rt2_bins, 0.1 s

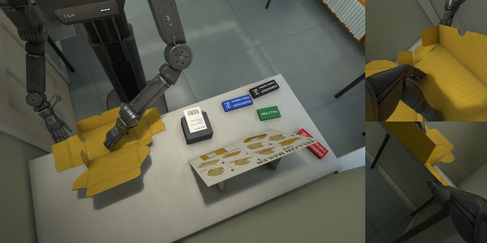R 291 -320 702, 24 8 -97, 91 33 26, 25, tips 47 87 62, 22 120 81, 4 129 86, -15 122 82, -33 102 73. L 413 -58 773, 2 -2 -100, -30 95 -3, 81, tips 13 8 102, 18 -89 104, 3 -90 105, -11 -91 102, -24 -88 86. Base. Camera 792 156 1740, -37 9 -92, 23 97 0

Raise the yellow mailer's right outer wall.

0 130 128 137 126 129 130 176 128 128 128 128 128 128 128 128 128 128 128 128 128 128 128 128 128 128 128 128 128 32 128 128 128 128 128 128 128 128 128 128 128 128 128 128 128 128 128 128
